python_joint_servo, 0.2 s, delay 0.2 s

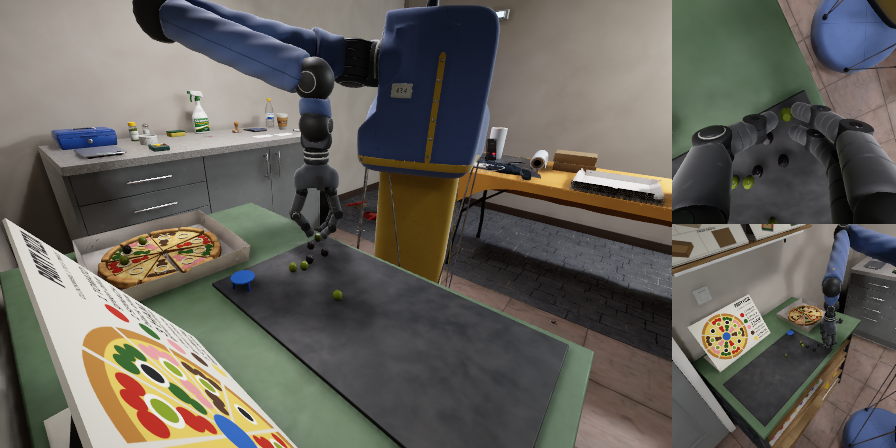R joints 103 41 -116 137 -71 -6 57, 509 -179 45, 1 0 -100, -58 81 0, 14, tips 0 -19 176, 15 18 178, -15 17 178. Torso joints 695. Base. Camera 1194 134 394, -85 -32 -41, -36 93 2
arm.servo_j([1.799, 0.719, -2.021, 2.394, -1.242, -0.106, 0.999])
arm.gripper.move(0.014)
arm.move_thumb(0.000, -0.019, 0.176)
arm.move_index(0.015, 0.018, 0.178)
arm.move_middle(-0.015, 0.017, 0.178)
torso.move(0.695)
base.move(0.000, 0.000, 0.000)

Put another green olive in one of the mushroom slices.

arm.servo_j([1.771, 0.716, -2.029, 2.383, -1.234, -0.138, 0.989])
arm.gripper.move(0.007)
arm.move_thumb(0.000, -0.016, 0.176)
arm.move_index(0.015, 0.015, 0.178)
arm.move_middle(-0.015, 0.013, 0.178)
